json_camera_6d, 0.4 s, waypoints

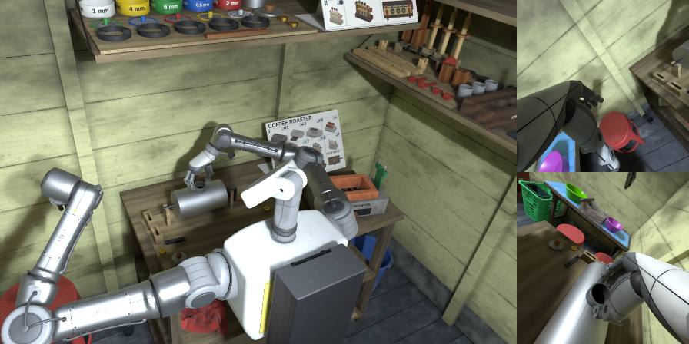R -237 53 1690, -7 82 57, -87 23 -44, 37, tips 14 24 134, 26 77 135, 6 76 135, -11 43 67. L -559 139 1266, -7 82 58, 49 53 -69, 104, tips 9 10 133, 25 -112 135, 7 -113 135, -11 -113 131. Base. Camera 1202, 7 -81 -58
{"right": {"position": [-0.237, 0.053, 1.690], "rotation": [0.487, 0.531, -0.693, -0.870, 0.230, -0.435], "gripper": 0.037, "thumb": [0.014, 0.024, 0.134], "index": [0.026, 0.077, 0.135], "middle": [0.006, 0.076, 0.135], "ring": [-0.011, 0.043, 0.067]}, "left": {"position": [-0.559, 0.139, 1.266], "rotation": [0.870, -0.236, 0.433, 0.489, 0.529, -0.694], "gripper": 0.104, "thumb": [0.009, 0.010, 0.133], "index": [0.025, -0.112, 0.135], "middle": [0.007, -0.113, 0.135], "ring": [-0.011, -0.113, 0.131]}, "base": [0.000, 0.000, 0.000]}

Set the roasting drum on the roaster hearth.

{"right": {"position": [-0.239, 0.028, 1.680], "rotation": [0.484, 0.533, -0.694, -0.872, 0.229, -0.433], "gripper": 0.022, "thumb": [0.018, 0.061, 0.120], "index": [0.023, 0.057, 0.129], "middle": [0.006, 0.059, 0.128], "ring": [-0.011, 0.044, 0.063]}, "left": {"position": [-0.559, 0.139, 1.268], "rotation": [0.870, -0.236, 0.433, 0.489, 0.529, -0.694], "gripper": 0.104, "thumb": [0.009, 0.010, 0.133], "index": [0.025, -0.112, 0.135], "middle": [0.007, -0.113, 0.135], "ring": [-0.011, -0.113, 0.131]}, "base": [0.000, 0.000, 0.000]}
